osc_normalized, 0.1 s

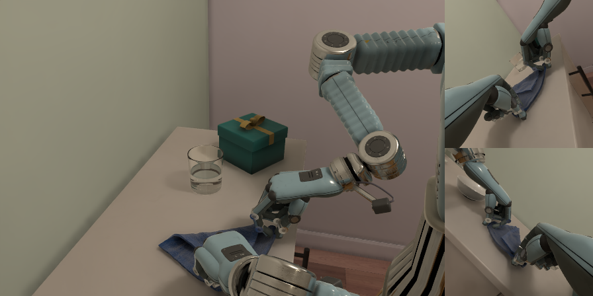R 377 272 37, 11 5 -99, 92 38 12, 0, tips 18 76 127, 18 93 127, 7 70 78, -10 64 58, -22 62 51. L 406 405 17, 9 -8 -99, -74 66 -12, 0, tips 17 -73 127, 17 -102 128, 7 -69 82, -9 -63 72, -20 -61 63. Camera 204 830 513, 40 -79 -46, -89 -45 0

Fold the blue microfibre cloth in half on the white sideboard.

[-0.003, 0.000, -0.001, 0.000, 0.000, 0.000, 0.99, 0.000, 0.000, 0.000, 0.000, 0.000, 0.000, 0.000, 0.000, 0.000, 0.000, 0.000, 0.000, 0.000, 0.000, 0.000, 0.000, 0.000, 0.000, 0.000, 0.000, 0.000, 0.99, -0.002, 0.015, 0.008, 0.000, 0.009, 0.000, 0.000, 0.000, 0.000, 0.000, 0.000, 0.000, 0.000, 0.000, 0.000]
